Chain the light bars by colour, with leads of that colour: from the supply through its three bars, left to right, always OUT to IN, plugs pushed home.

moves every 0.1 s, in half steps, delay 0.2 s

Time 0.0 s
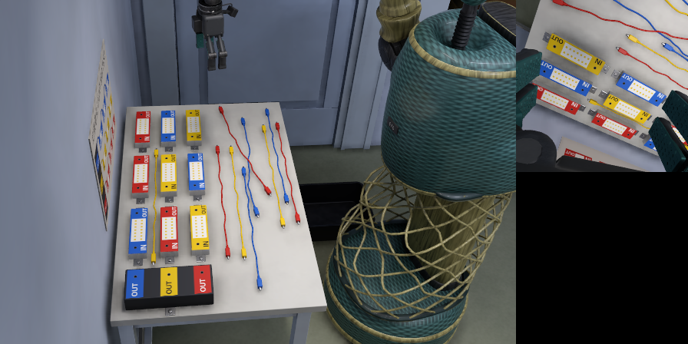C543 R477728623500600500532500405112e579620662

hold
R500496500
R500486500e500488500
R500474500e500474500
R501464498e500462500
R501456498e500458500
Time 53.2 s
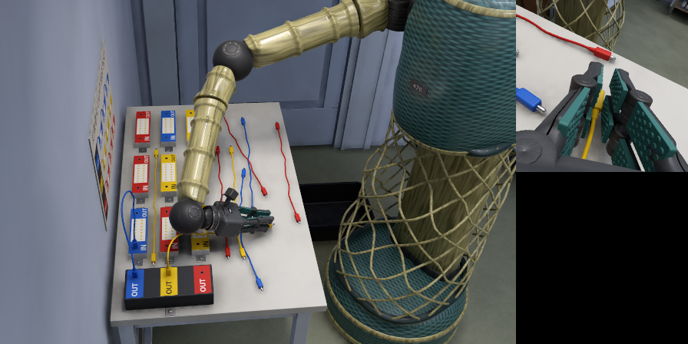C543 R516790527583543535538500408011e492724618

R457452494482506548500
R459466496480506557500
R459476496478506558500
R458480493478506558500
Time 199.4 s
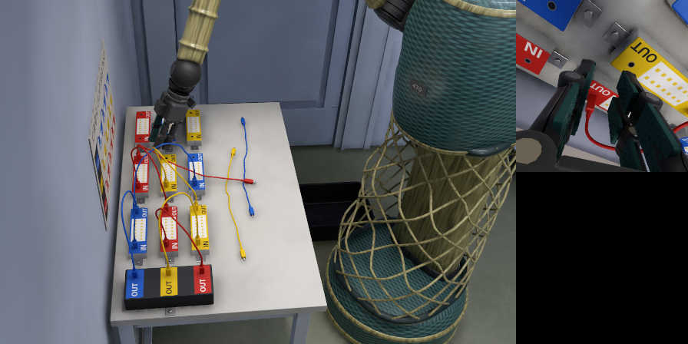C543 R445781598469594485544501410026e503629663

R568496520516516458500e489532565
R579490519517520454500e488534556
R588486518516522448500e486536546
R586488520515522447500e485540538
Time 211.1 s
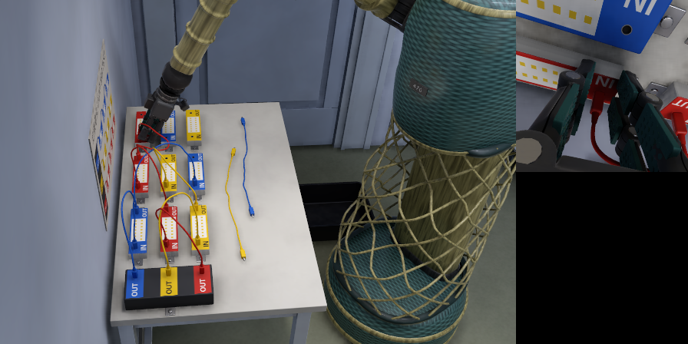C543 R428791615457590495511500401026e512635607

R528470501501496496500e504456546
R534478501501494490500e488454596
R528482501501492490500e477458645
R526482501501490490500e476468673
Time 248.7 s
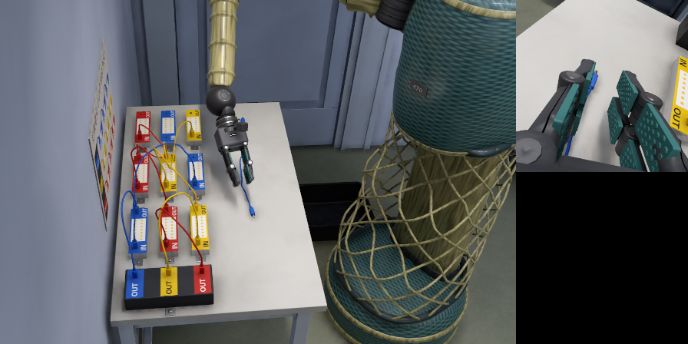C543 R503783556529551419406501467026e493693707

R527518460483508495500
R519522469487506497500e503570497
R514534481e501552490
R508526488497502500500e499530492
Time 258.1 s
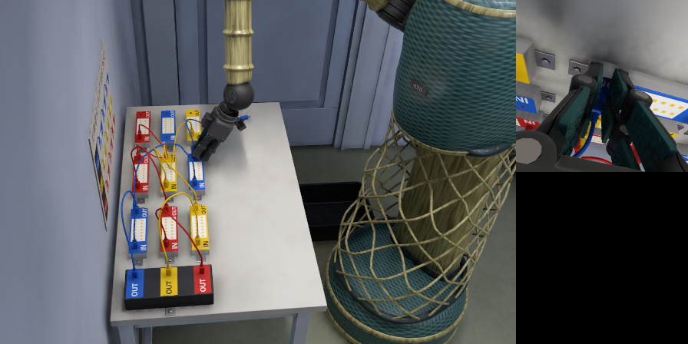C543 R471792595454589496510500400011e501633650

hold
R500500500500500500515
hold
hold
hold
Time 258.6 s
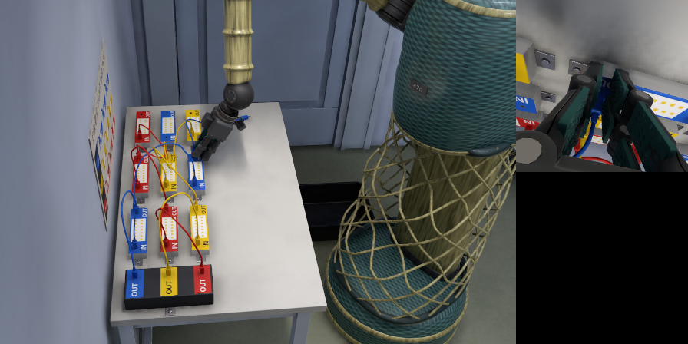C543 R471791595454589495510500400026e501632651

R501500498
R508488499
R518470500
R550456504
R583454509e525460514
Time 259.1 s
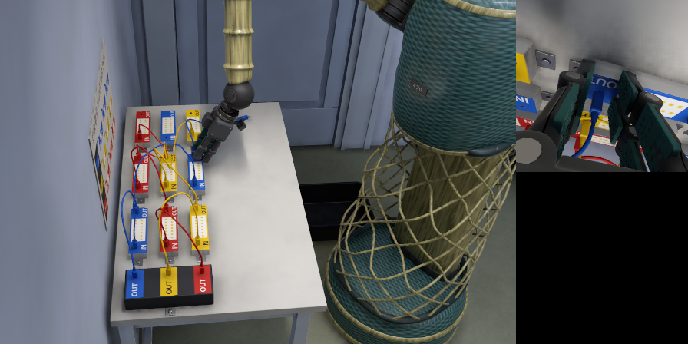C543 R472790595454589495510500400026e503630651

R590472534e516476533
R579498564e501502559
R563514589e493518584
R548516603e495520600
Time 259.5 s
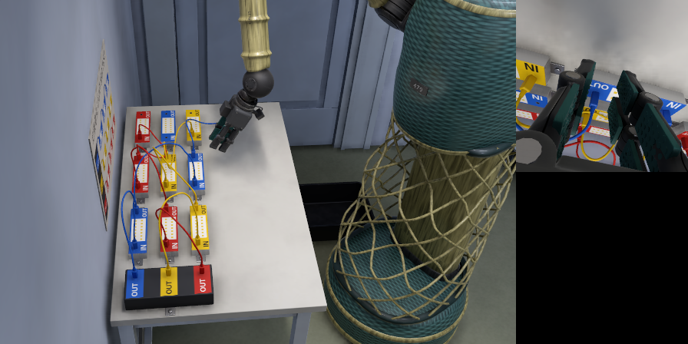C543 R489782600454589495510500401026e506625660

R541512602501498493500e509506596
R534506588503496484500e523484576
R524502566505494473500e534464543
R513498540506492463500e538446493
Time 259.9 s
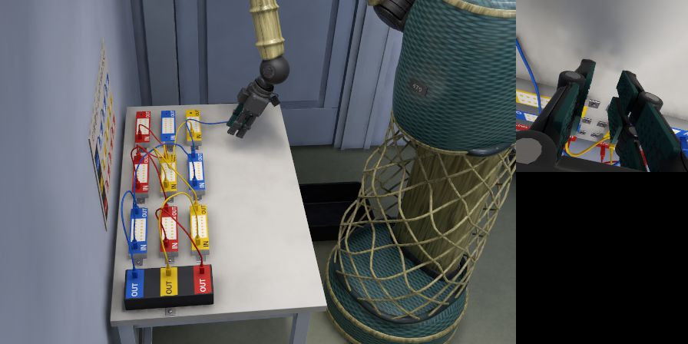C543 R499785624459591495512500401026e507626681

R503494524507492461500e537434439
R499492513505494470500e530442412
R500494506504496480500e522454402
R502496507505496483500e521462382
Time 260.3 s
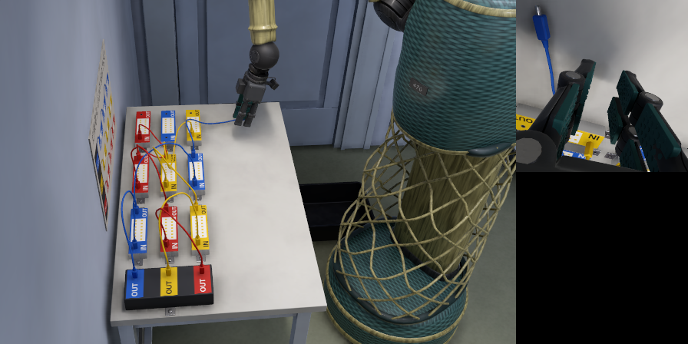C543 R501785631481598497517500401026e515615674

R496496507503496487500e519470384
R492496503502498491500e507492471
R496496505502498489500e492514564
R504498511503496484500e484528606
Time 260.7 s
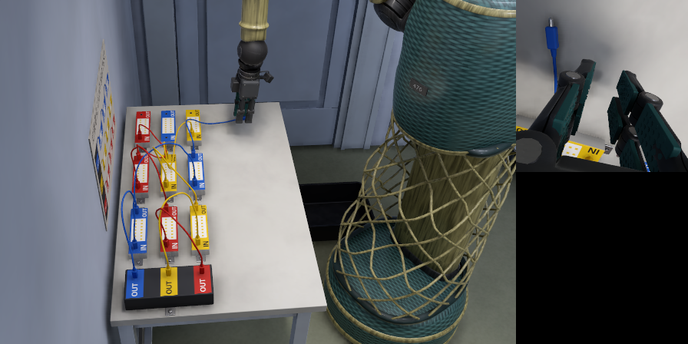C543 R501784633492600499520500402026e518610658

R502500513503496481500e485536612
R501498511507494474500e482552617
R502496515509492465500e480556599
R503494521510490458500e476556567
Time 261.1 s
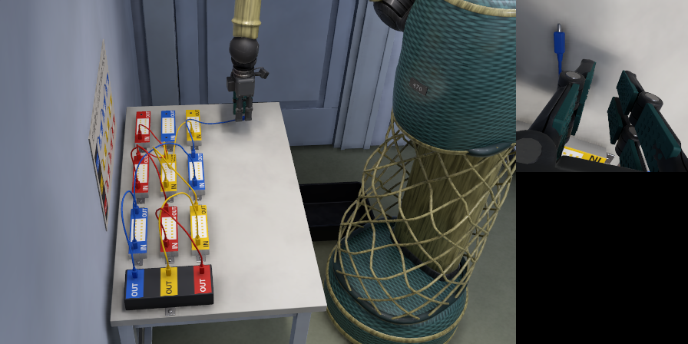C543 R501784635505600501522500402026e514618682

R500496524512488452500
R499498526515488447500
R498500527518488446500
R496502526519486448500e450572472
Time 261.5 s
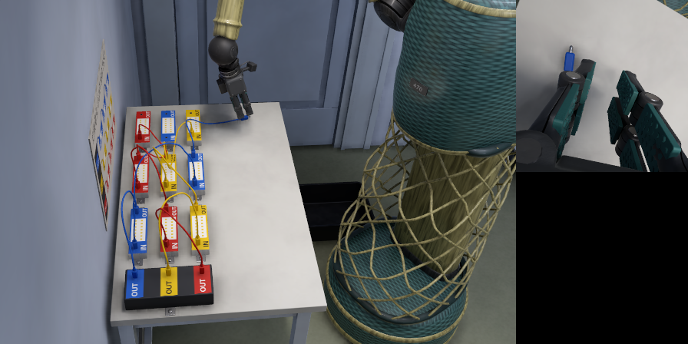C543 R501782639536593511530500405026e508631693

R497504524521486446500e447572451
R497508524522486448500e448574435
R497514524525486450500e448578425
R500522521523488459500e457572431
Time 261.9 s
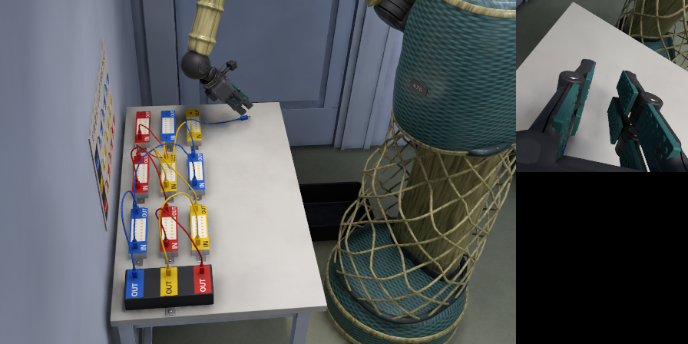C543 R500783645567568528539499408026e497646685

R503530518513492476500e470556452
R505530512505498491500
R505516507
hold
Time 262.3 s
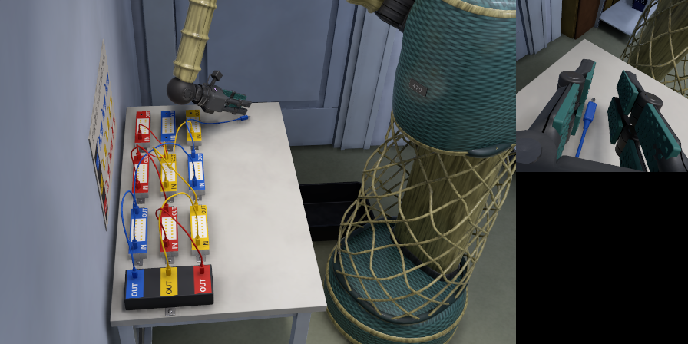C543 R500788649579546540545499411026e491658675

R500500500
hold
R500502500
R500506497501502498500
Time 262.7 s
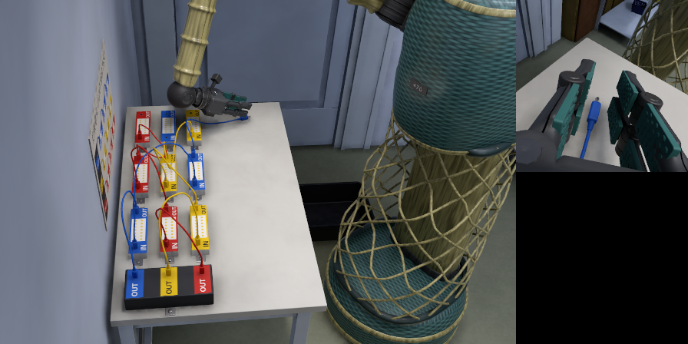C543 R500789650580545540545500411026e491659675

R500508497503504497500
R500510497503504497500
R500510497503506497500
R501510498
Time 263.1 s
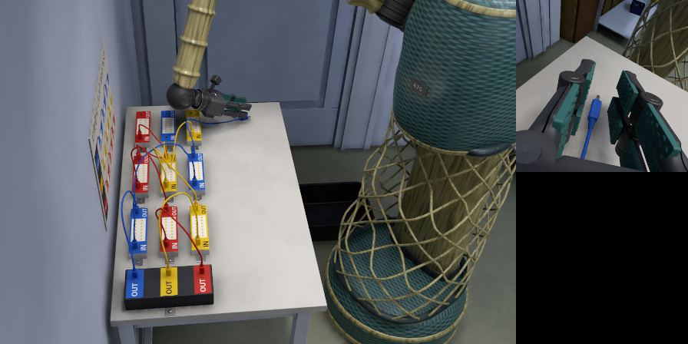C543 R500791649581544539543500410026e490661674

R500510500501502498500
R501510498
R501510498
R501510498
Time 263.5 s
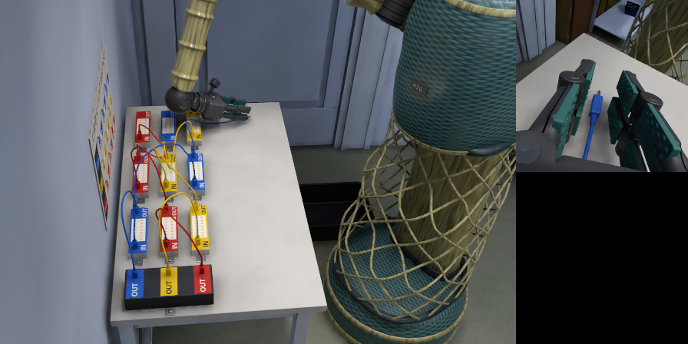C543 R500793649583542537541500409026e489664672

R500506500
R500502500
hold
hold
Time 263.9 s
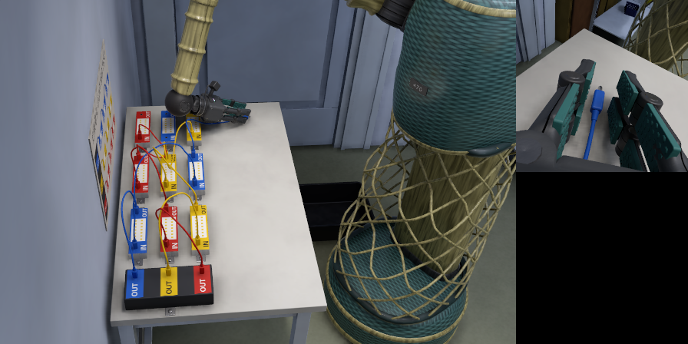C543 R500795649583542537541500409026e488665672

R501498498500502500474
hold
hold
hold
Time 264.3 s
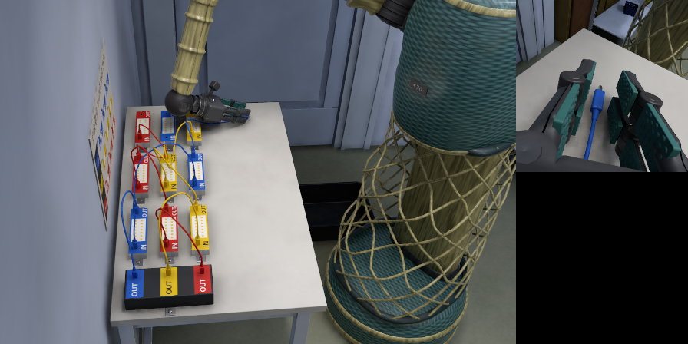C543 R500795649583542537540500408011e488665672

hold
hold
R498478499
R497456497499498504500e512464516
R491448492491490519500e524436527
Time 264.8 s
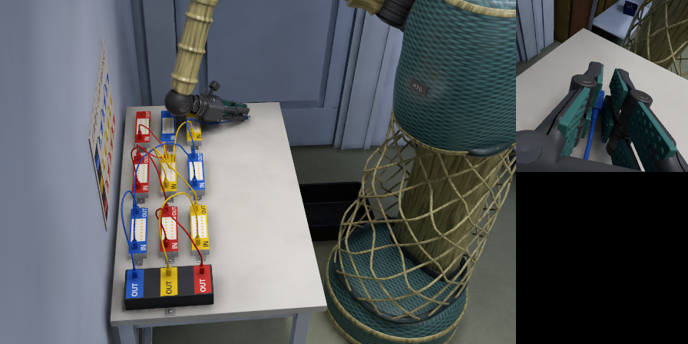C543 R499792649583542537540500409011e489664673

R487452491485482532500e535418530
R484462491480478541500e541412536
R483474493475476544500e544418544
R481482494472476544500e546428554
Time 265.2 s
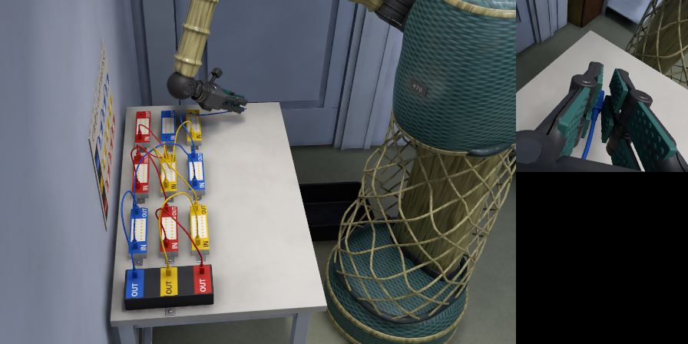C543 R497784648567562540550501414011e496648680

R481486494469476545500e549436559
R478488494466474545500e551446566
R476488495465474543500e552456575
R474492496463474539500e552470583
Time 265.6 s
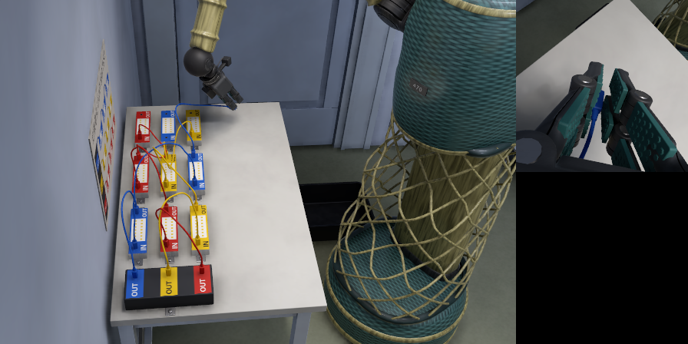C543 R492781647535588531565501424011e506634692

R473496498461476538500e551484587
R469500499458476535500
R469500499457474534500
R467504498457474531500
